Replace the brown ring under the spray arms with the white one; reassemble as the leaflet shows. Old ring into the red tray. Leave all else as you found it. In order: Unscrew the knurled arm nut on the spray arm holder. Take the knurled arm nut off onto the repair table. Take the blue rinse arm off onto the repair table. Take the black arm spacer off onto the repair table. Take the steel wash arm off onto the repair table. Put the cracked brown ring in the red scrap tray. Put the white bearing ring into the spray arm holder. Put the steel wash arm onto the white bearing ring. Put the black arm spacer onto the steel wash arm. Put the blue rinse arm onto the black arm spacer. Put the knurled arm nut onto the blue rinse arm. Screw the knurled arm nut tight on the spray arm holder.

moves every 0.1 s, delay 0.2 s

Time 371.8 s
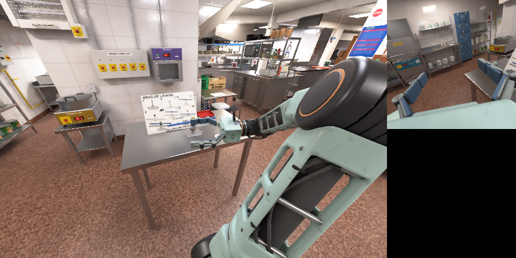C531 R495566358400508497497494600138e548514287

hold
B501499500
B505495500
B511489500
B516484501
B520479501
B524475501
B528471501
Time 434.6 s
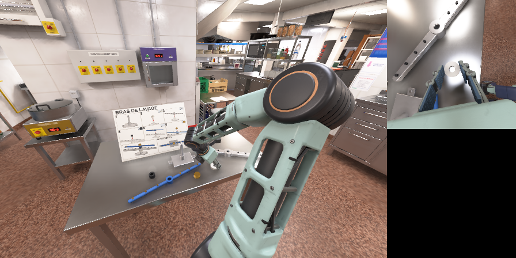C531 R526630379540585535566500425044e544517301

R485468505500494500500e493492481
R474466508500489500500e493493485
R466467510500486500500e497496491
R463471511500485500500
R462473512500484500500
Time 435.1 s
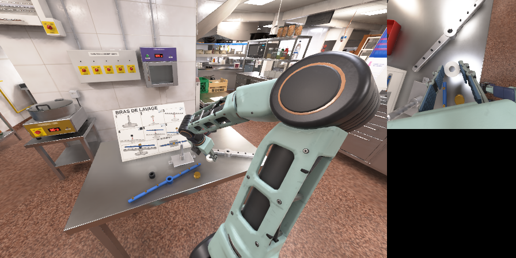C531 R518616381535585540575500434044e542514294

R460472512500484500500
R461472512500484500500
R461473512500484500500
R462475512500484501500
R463480511500484501500
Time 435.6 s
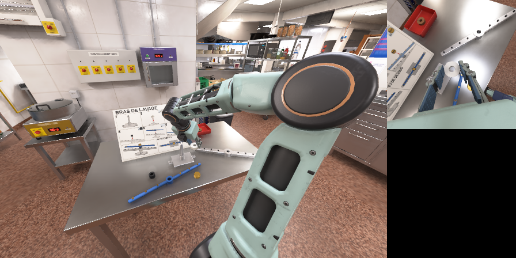C531 R496600387522585548591500459044e542514295

R471493509500488500500
R481504506501492500500
R490506503
hold
hold
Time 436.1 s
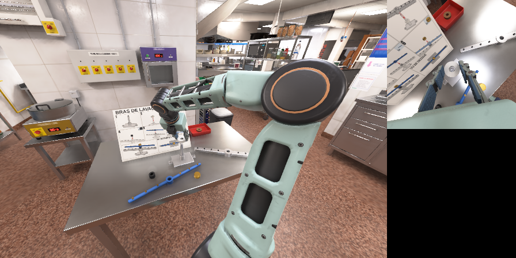C531 R481595391511585552598499480044e541516301

hold
hold
R500508501
R500515502
R499517502
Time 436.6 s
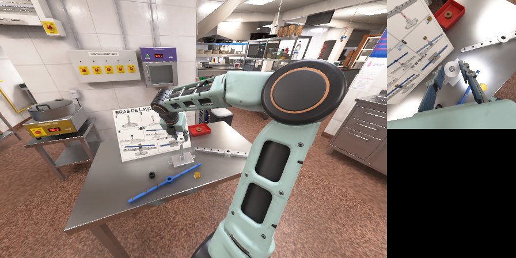C531 R481595391511585552598500480044e541516302

R500518500
R500523500
R500530500e500505512
R500533500
R500532500
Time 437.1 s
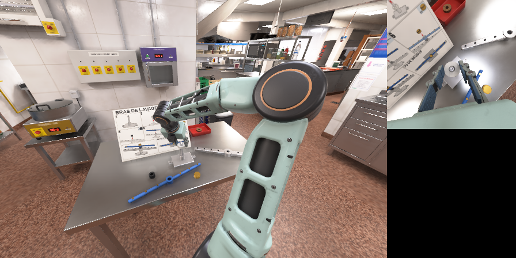C531 R481607392511585552598500480044e539517305

R500525500
R500518500
R500509500
hold
hold
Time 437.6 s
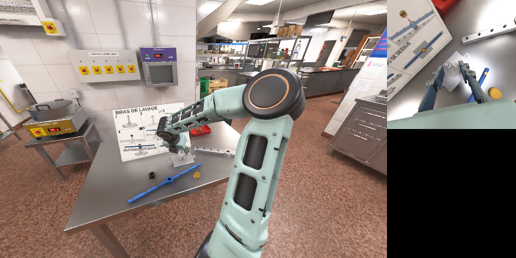C531 R480620392511585552598500480044e538520312

R501502500499499500528
hold
R500501500
hold
hold
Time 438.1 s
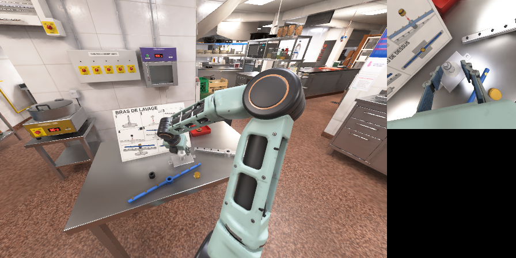C531 R481621392510585552598500481063e538520312

hold
R500492500
R500478500500501500500e503496490
R503464501500502500500e505493483
R507454502500503500500e504491479
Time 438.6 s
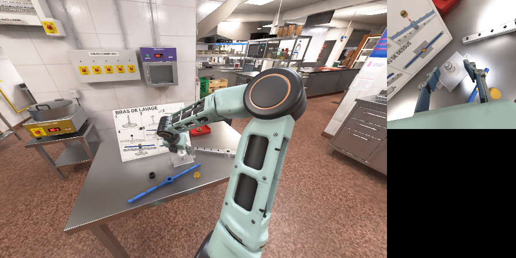C531 R481620392510585552598500481072e538520311

R515456503500507500500e502492481
R525466505500513500500e499494486
R532482507500517500500e497496492
R535499507500519499500e495498499
R537509507500520499500e495500504
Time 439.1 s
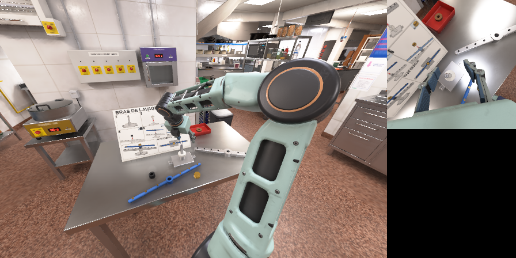C531 R489598394517585550594501467072e540516302

R535513506501518499500e497502508
R535514506501518499500
R536515506500519499500
R536515507500519499500
R535514507500518499500
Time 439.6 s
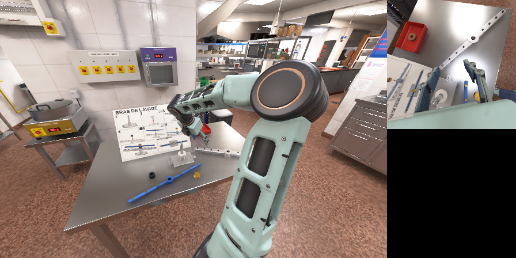C531 R509603397534585541576500436072e539516304

R535514506501519500500
R536514506501519500500e508512517
R535514506500518499500e509514518
R535515506500518499500e507515518
R535515506500518499500e507515518
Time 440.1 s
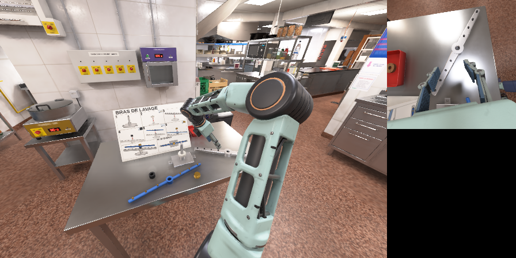C531 R526610401545585528552500414072e541521313

R535514506500518499500e507516518
R533513506501517499500e507516517
R528511505501515499500
R519507503500510499500
R508504502500504500500
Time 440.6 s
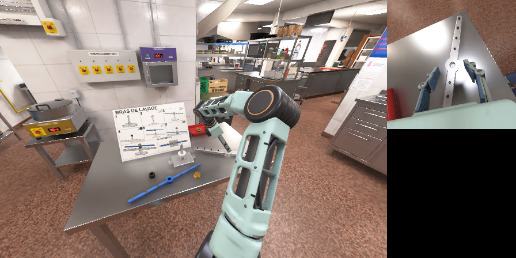C531 R547619405553584509517500402072e545530323

hold
hold
hold
R500511500500500500497
R500523499
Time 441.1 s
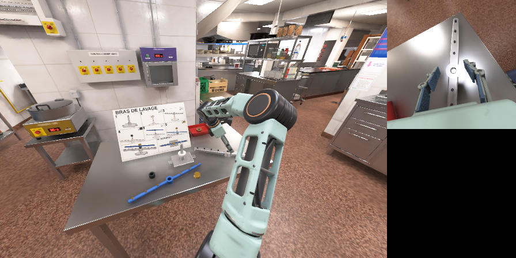C531 R550620406554584506511500401072e546533325

R500525500
R499518500
R499509500
hold
hold
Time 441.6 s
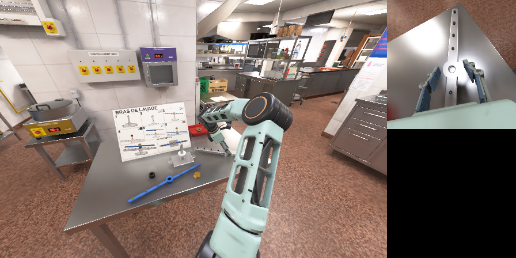C531 R550630405554584506511500401069e547536328

R500500500500500500460
R500500500500500500460
R500500500500500500460
R500500500500500500460
R500500500500500500460
R500500500500500500490
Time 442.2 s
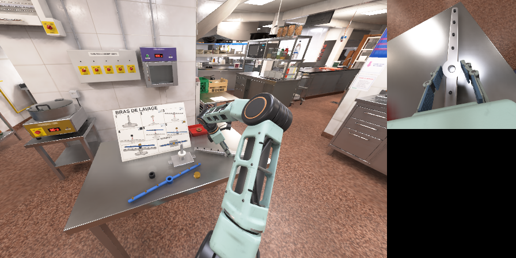C531 R550630405554584506511500401048e547536328

R500497500500500500490
R500485500500500500490
R499469500e499489490
R495455499501499500500e496485486
R491447499500498500500e491482484
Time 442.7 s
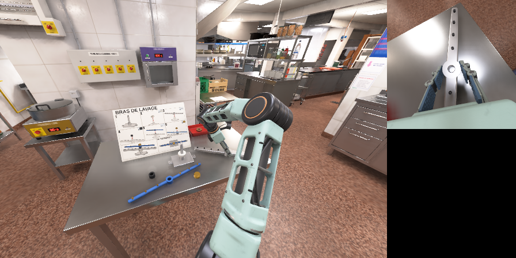C531 R550628405554584505511499401047e546535327

R482449496500496499500e487483485
R471454495500494499500
R460467492500492499500
R452480491500490500500
R449487491500489500500e484491495
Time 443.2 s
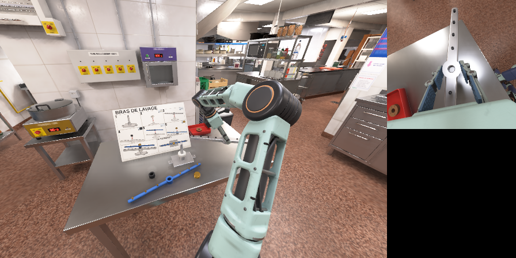C531 R544605404553584509516500401047e541526319

R447488490500489500500e485494498
R446489490499489500500
R447490490499489500500
R446490490500489501500
R447490490500489501500e484498502
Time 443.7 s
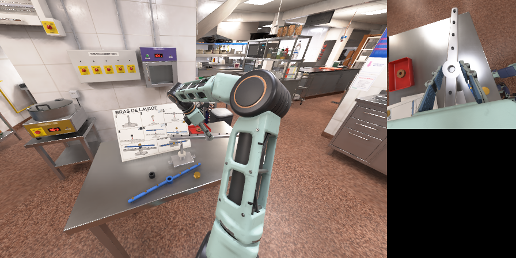C531 R517595399551584519535500406047e532521316

R447492490500488500500e485500505
R451497491500489500500e485502507
R464506493500492500500
R478512496500495501500
R490510498
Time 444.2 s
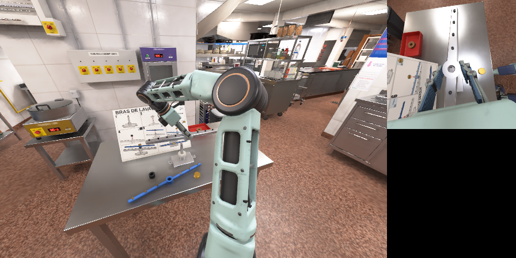C531 R488591393546584529554500416047e523520318

hold
hold
hold
R501505502
R501512503
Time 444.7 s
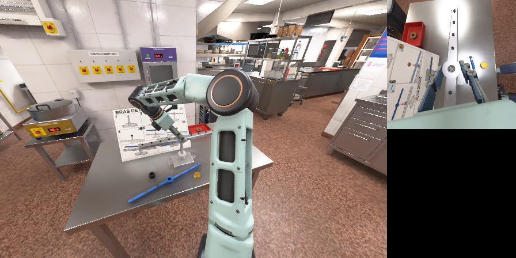C531 R480595391543584532559500420047e521521319

R501516503
R501515500
R500519499
R500523500
R500528500e501509512
